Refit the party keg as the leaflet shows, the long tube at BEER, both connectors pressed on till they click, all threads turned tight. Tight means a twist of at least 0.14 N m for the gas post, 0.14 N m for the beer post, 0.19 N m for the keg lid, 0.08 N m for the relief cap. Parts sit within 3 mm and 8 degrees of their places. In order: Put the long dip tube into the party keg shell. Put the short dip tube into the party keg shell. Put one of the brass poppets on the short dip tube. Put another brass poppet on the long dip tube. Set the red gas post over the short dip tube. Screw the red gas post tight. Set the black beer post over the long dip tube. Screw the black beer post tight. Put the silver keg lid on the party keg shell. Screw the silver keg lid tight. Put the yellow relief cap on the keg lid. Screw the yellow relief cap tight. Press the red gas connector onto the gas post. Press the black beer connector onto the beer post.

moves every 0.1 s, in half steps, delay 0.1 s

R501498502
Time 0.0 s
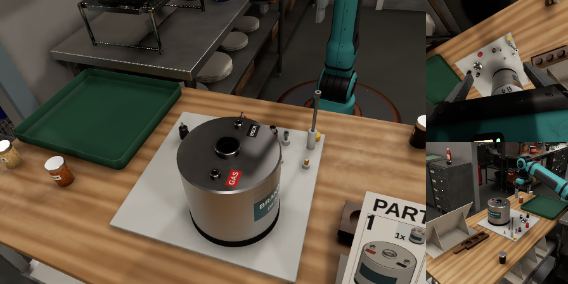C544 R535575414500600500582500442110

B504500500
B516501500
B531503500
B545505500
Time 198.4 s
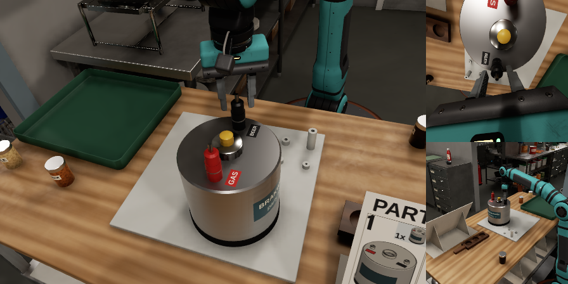C544 R504598375500600500400500495040

R517416526
R533426549
R548440570
R557460583
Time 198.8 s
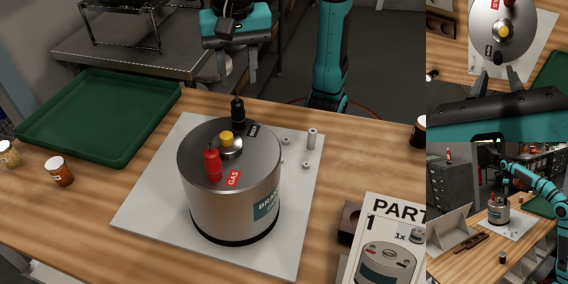C544 R507584380500600500400500495040

R555476581
R544488563
R531494544
hold
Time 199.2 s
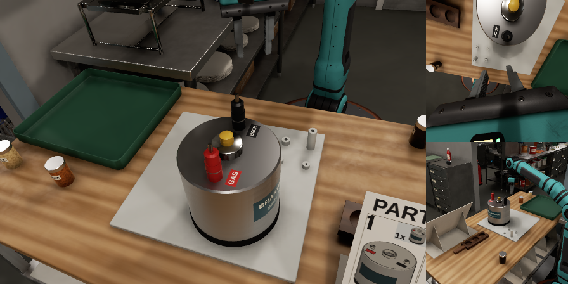C544 R514580391499600500400499495040

R507498512
R503498505
hold
hold
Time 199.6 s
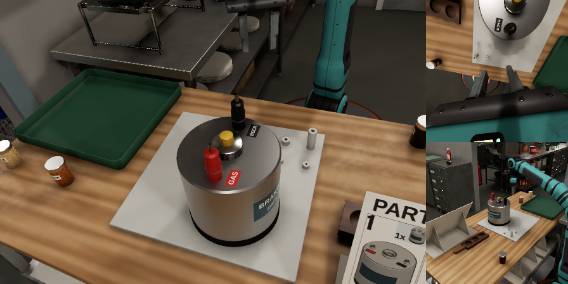C544 R516580394500600500400500495040

hold
hold
hold
hold
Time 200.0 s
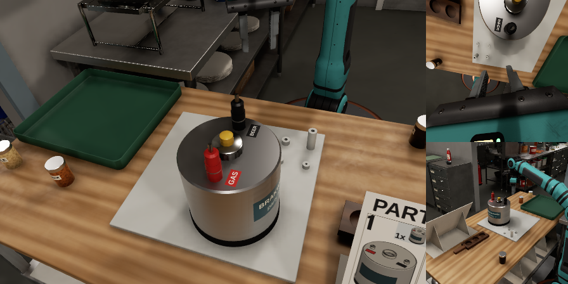C544 R516580394500600500400500495040

hold
hold
hold
hold
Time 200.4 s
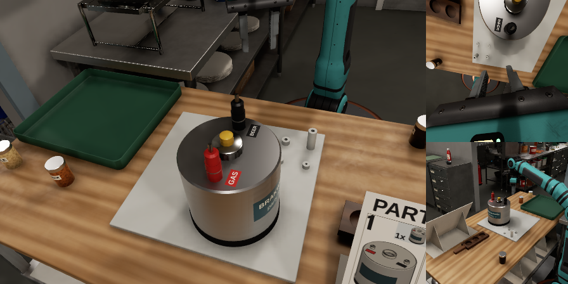C544 R516580394500600500400500495040

done
